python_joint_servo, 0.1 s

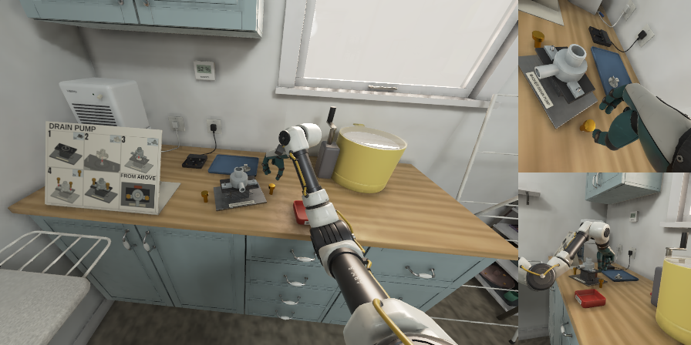R joints 53 36 86 43 -98 -11, 592 -434 102, 0 0 -100, 98 21 0, 37, tips 15 21 124, 24 73 125, 6 73 125, -10 40 66, -21 39 60. Torso joints 267. Base. Head -32 28. Camera 121 -53 504, 69 -46 -55, -53 -85 5
arm.servo_j([0.922, 0.630, 1.509, 0.750, -1.703, -0.187])
arm.gripper.move(0.037)
arm.move_thumb(0.015, 0.021, 0.124)
arm.move_index(0.024, 0.073, 0.125)
arm.move_middle(0.006, 0.073, 0.125)
arm.move_ring(-0.010, 0.040, 0.066)
arm.move_little(-0.021, 0.039, 0.060)
torso.move(0.267)
base.move(0.000, 0.000, 0.000)
head.move(-0.557, 0.494)

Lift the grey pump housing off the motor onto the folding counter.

arm.servo_j([1.065, 0.544, 1.487, 0.661, -1.826, -0.180])
arm.gripper.move(0.047)
arm.move_thumb(0.015, 0.016, 0.124)
arm.move_index(0.024, 0.078, 0.125)
arm.move_middle(0.006, 0.078, 0.125)
arm.move_ring(-0.010, 0.040, 0.065)
arm.move_little(-0.021, 0.039, 0.059)
